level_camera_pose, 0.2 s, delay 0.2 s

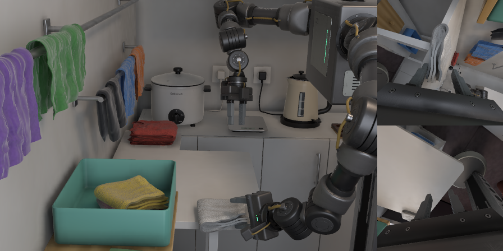R 173 515 1696, 0 95 -31, 78 19 59, 40. L 137 613 1201, -52 34 78, -19 -94 28, 58. Base. Camera 645, 0 30 95, 100 -1 0
R543629674500595469578519559040 L534653550448534578481406528058 B500500500

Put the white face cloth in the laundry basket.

L535654550448534578481406528049
